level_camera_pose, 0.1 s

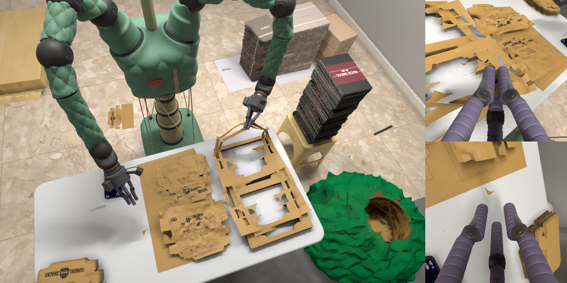R -284 1090 328, 40 72 -56, 42 -69 -59, 23. L 194 1062 671, -40 31 -86, -73 -68 10, 5. Camera 1989, 3 87 49, 100 -4 0
R429773332540572444542431441023 L548766418460531414427432510005

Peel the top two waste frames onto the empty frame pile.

L547777421460532414427432509000
